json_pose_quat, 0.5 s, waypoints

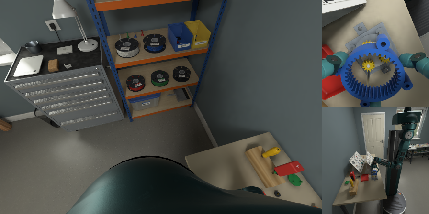R -17 -330 110, 0 0 -100, 85 53 0, 81, tips 0 -52 152, 40 23 152, -43 25 153. Base. Camera 100 -17 856, 55 -13 -82, -23 -97 0
{"arm": {"position": [-0.017, -0.330, 0.110], "rotation": [0.001, -0.486, -0.874, 0.001], "gripper": 0.081, "thumb": [0.000, -0.052, 0.152], "index": [0.040, 0.023, 0.152], "middle": [-0.043, 0.025, 0.153]}, "base": [0.000, 0.000, 0.000]}

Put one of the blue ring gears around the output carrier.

{"arm": {"position": [-0.017, -0.330, 0.105], "gripper": 0.067, "thumb": [0.000, -0.040, 0.151], "index": [0.026, 0.015, 0.149], "middle": [-0.027, 0.019, 0.151]}}
